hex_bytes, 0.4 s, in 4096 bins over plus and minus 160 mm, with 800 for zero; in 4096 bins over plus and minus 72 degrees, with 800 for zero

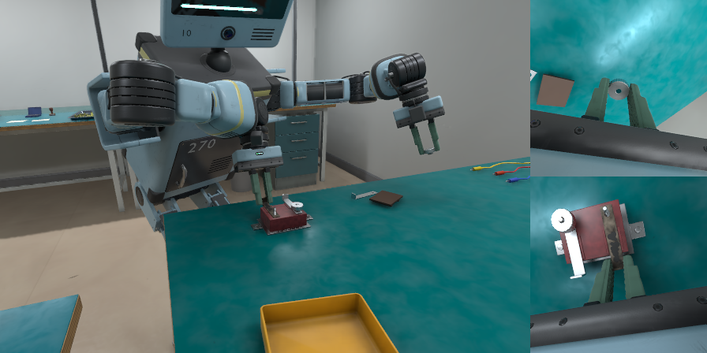R -10 304 690, 14 91 -40, -94 0 -33, 15. L 421 217 801, 30 93 -24, 81 -38 -44, 26. Base. Camera 348, -1 34 94, 100 2 0

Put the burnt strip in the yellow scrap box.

878801700800800800EFD800800800800800800D85800800800
